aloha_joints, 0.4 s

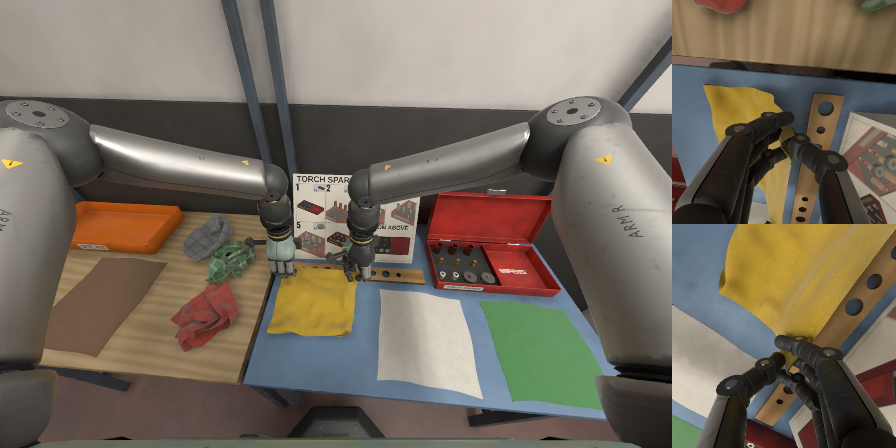R joints 108 13 -124 98 -58 18 144, 496 -62 97, -9 0 -100, 86 50 -8, 0, tips 0 -7 145, 23 -1 145, 0 9 150, -23 -4 145. L joints 109 23 -127 99 -60 17 -21, 512 148 97, -9 2 -100, 99 -7 -9, 0, tips 0 5 145, 23 2 144, 0 -9 149, -23 1 144. Torso joints 792. Base. Head 0 45. Camera 138 0 671, 70 0 -71, 0 -100 0
[1.899, 0.398, -2.223, 1.733, -1.056, 0.298, -0.359, 0.00, 0.000, 0.005, 0.145, 0.023, 0.002, 0.144, 0.000, -0.009, 0.149, -0.023, 0.001, 0.144, 1.880, 0.229, -2.170, 1.710, -1.018, 0.317, 2.505, 0.00, 0.000, -0.007, 0.145, 0.023, -0.001, 0.145, 0.000, 0.009, 0.150, -0.023, -0.004, 0.145, 0.792, 0.000, 0.000, 0.000, 0.000, 0.785]

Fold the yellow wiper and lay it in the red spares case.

[1.904, 0.397, -2.220, 1.730, -1.060, 0.304, -0.361, 0.00, 0.000, -0.006, 0.139, 0.023, 0.003, 0.144, 0.000, 0.005, 0.144, -0.023, 0.002, 0.144, 1.886, 0.231, -2.168, 1.710, -1.022, 0.323, 2.502, 0.00, 0.000, 0.001, 0.140, 0.023, 0.000, 0.145, 0.000, -0.005, 0.144, -0.023, -0.004, 0.145, 0.792, 0.000, 0.000, 0.000, 0.000, 0.785]
